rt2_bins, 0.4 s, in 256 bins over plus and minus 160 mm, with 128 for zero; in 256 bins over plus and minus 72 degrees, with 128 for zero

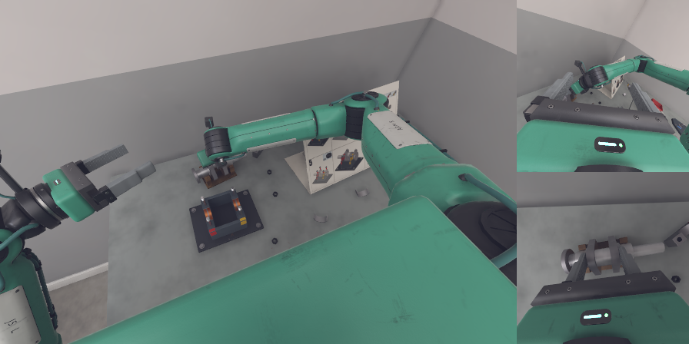R 623 -62 96, 50 7 -86, 15 -99 1, 60. L 444 98 378, 47 -88 -12, -83 -48 27, 110. Base. Head -22 54. Camera 122 -27 685, 54 -22 -81, -37 -93 0

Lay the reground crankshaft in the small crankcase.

0 129 128 139 128 128 128 140 129 128 128 128 128 128 0 128 128 128 128 128
